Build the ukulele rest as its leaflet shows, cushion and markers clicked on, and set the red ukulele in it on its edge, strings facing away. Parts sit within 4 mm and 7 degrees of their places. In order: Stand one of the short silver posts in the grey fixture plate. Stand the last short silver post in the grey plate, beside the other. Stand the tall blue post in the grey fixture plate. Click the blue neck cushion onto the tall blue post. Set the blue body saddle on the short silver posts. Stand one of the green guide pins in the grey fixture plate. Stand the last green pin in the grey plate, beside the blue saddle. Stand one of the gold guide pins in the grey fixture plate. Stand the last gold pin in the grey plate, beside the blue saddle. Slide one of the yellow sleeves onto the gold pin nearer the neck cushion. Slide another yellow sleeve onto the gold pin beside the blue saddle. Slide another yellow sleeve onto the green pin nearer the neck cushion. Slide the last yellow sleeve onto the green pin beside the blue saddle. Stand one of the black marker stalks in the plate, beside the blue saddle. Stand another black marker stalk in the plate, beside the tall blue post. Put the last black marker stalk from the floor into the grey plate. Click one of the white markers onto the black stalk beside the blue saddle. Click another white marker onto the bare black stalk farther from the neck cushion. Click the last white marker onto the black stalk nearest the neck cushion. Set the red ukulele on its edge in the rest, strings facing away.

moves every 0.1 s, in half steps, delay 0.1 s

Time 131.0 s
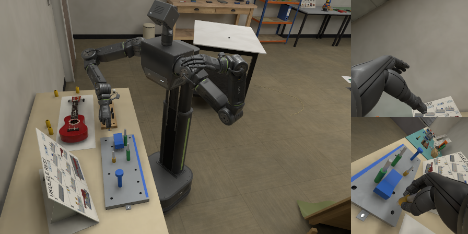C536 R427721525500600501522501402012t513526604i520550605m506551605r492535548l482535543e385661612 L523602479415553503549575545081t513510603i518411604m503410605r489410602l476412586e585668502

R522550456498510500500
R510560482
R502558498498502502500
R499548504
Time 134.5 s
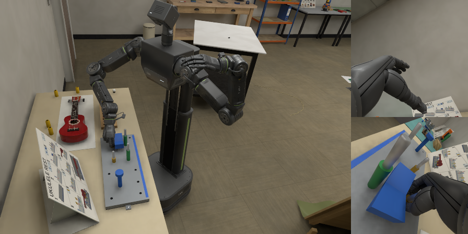C536 R432743514497600501514501401012t513526604i520550605m506551605r491535547l482535543e395675599 L523602479415553503549575545081t513510603i518411604m503410605r489410602l476412586e585668502

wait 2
Rt501510497i499495499m499494498
R499500504t500500501i500499500m500499500
R499498504t500499500i500501500m500501500
R499496504t500499500i500502500m501502500
Rt500499499m500502499
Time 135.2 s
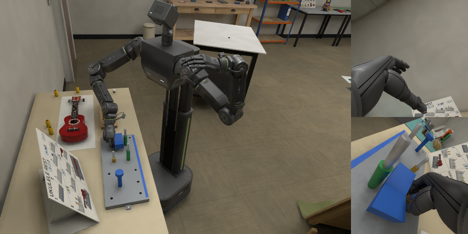C536 R432743514497600501514501401015t512524605i520551605m506552606r491535547l482535543e395675599 L523602479415553503549575545081t513510603i518411604m503410605r489410602l476412586e585668502

R500492502t500498500i500503500m500503500
R502474502t500492500i500510500m500510500r500500502l500499503
R502452502t500490500i500512500m500511500r500499503
R500428502t500493500r500499507l501498505
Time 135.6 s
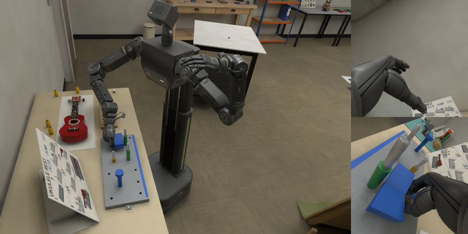C536 R432742514497600501514501401022t512521604i520555605m506556605r491535547l482535543e395675600 L523602479415553503549575545081t513510603i518411604m503410605r489410602l476412586e585668502

R498414502r500499505l500499503
R493418505l500500502
R482430508500504500500r500500502l500500501e480458508
R452448516500510498500r500500502l500500501e477460524
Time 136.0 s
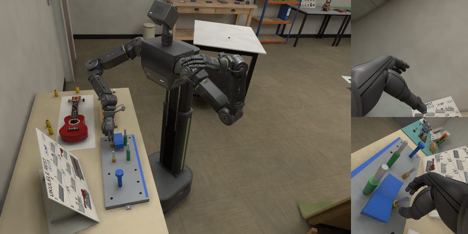C536 R432728514497600501514501401038t512514604i520565605m506565605r491534553l482533548e391669600 L523602479415553503549575545081t513510603i518411604m503410605r489410602l476412586e585668502

R421462524500516498500
R395474531500520498500l501500501
R380480536500524500500
R372488536500526500500
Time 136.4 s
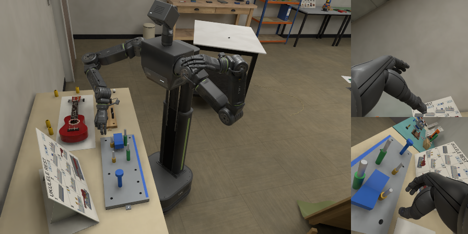C536 R420721517498600501506501400038t512514604i520565605m506565605r491534555l482533549e387662607 L523602479415553503549575545081t513510603i518411604m503410605r489410602l476412586e585668502

R372494536500526500500l500500501
R372498536498524500500
R371502538498524500500e491480543
R369504538498526500500
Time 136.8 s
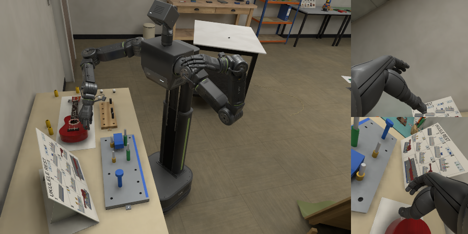C536 R398719523499600501491501400038t512514604i520565605m506565605r491534555l482533550e384659618 L523602479415553503549575545081t513510603i518411604m503410605r489410602l476412586e585668502

R369508538500526500500
R371512538500526500500
R373514538500526500500
R374518536500526500500
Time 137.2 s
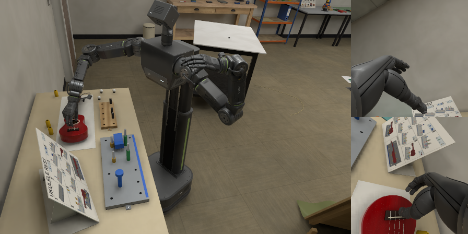C536 R374721529500600501476501403038t512514604i520565605m506565605r491534555l482533550e383657624 L523602479415553503549575545081t513510603i518411604m503410605r489410602l476412586e585668502

R376524537498524502500
R378530535498524502500
R384536535500522502500
R404540529500520502500
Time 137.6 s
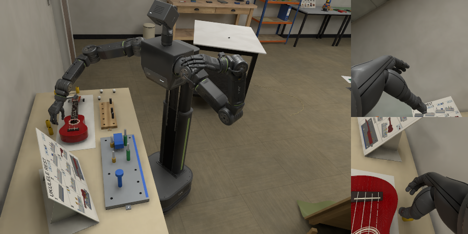C536 R352725535500600500461500408038t512514604i520565605m506565605r491534555l482533550e383659624 L523602479415553503549575545081t513510603i518411604m503410605r489410602l476412586e585668502

R426544523500516502500
R452542514500510502500
R474536509500506502500
R491524504
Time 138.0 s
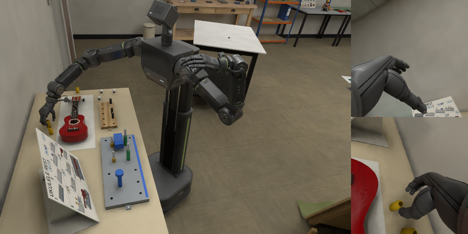C536 R337732539501600500452500412038t512514604i520565605m506565605r491534555l482533550e385663619 L523602479415553503549575545081t513510603i518411604m503410605r489410602l476412586e585668502

hold
hold
hold
hold
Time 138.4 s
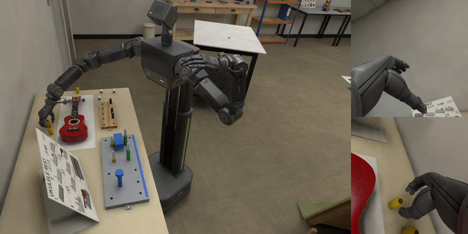C536 R336735540500600500451500413038t512514604i520565605m506565605r491534555l482533550e386665618 L523602479415553503549575545081t513510603i518411604m503410605r489410602l476412586e585668502

hold
R502498500
R502498498e499494494
hold
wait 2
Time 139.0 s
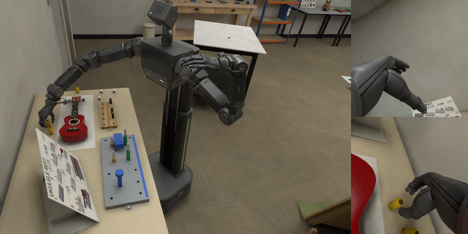C536 R336735539500600500451500413038t512514604i520565605m506565605r491534555l482533550e386664617 L523602479415553503549575545081t513510603i518411604m503410605r489410602l476412586e585668502

hold
R501514504
R503528505
R503542505
R502544502
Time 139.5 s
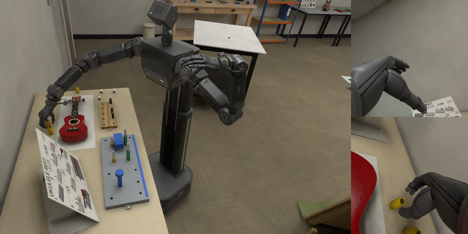C536 R336738539500600500451500413038t512514604i520565605m506565605r491534555l482533550e386665616 L523602479415553503549575545081t513510603i518411604m503410605r489410602l476412586e585668502

R502540502
R502530502
R502516502
hold
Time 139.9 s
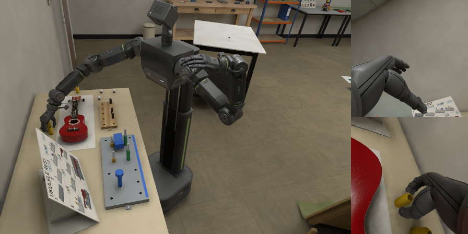C536 R336745539500600500451500413038t512514604i520565605m506565605r491534555l482533550e388670613 L523602479415553503549575545081t513510603i518411604m503410605r489410602l476412586e585668502

hold
R502500502
hold
Rt500502500i500497500m500497500
Rt500505500i500495500m500495500
Ri500495500
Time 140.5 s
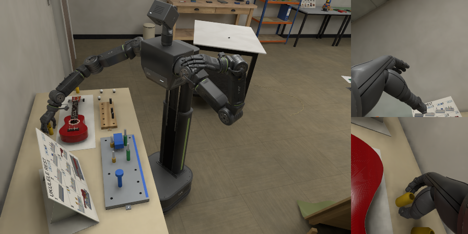C536 R336746539500600500451500413036t512515604i520563606m506564605r491534555l482533550e389670613 L523602479415553503549575545081t513510603i518411604m503410605r489410602l476412586e585668502

Rt500504500i500494500m500495500
Rt500504500i500494500m500495500
Ri500494500m500495500
Rt500504500i500494500m500495500
